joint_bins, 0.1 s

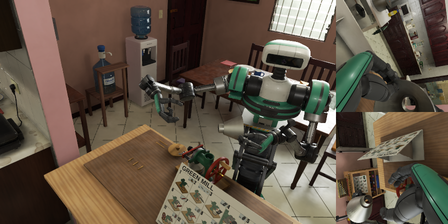R joints 55 61 -11 65 114 -102 68, 487 -395 450, -10 99 -4, 66 3 -75, 53, tips 15 13 124, 23 81 126, 6 81 125, -10 40 66, -21 39 60. L joints 26 5 -27 117 33 -51 102, 499 -94 410, 14 -98 12, -94 -9 33, 0, tips 15 -39 124, 24 -50 125, 5 -51 125, -10 -43 56, -22 -42 51. Torso joints 348. Base. Camera 1381 -63 1026, -78 -34 -52, -41 91 4

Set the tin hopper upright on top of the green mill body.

128 128 128 128 128 128 128 141 128 128 128 128 128 128 128 128 128 128 128 128 128 128 128 139 134 120 127 128 114 142 0 128 128 128 128 128 128 128 128 128 128 128 128 128 128 128 128 128 128 128
